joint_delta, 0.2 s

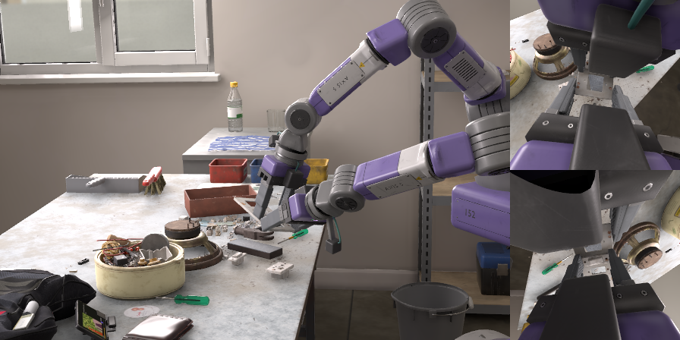R joints -32 58 -66 100 -138 -29 44, 528 -320 97, 24 -25 -94, 97 8 22, 48. L joints 2 85 45 76 -34 11 -63, 528 -275 81, 19 -85 -50, -97 -8 -22, 67. Torso joints 49. Camera 1349 1157 572, -46 -86 -22, -88 48 -3

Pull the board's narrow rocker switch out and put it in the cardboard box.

R485514488506498508512485 L502500501501500499499485
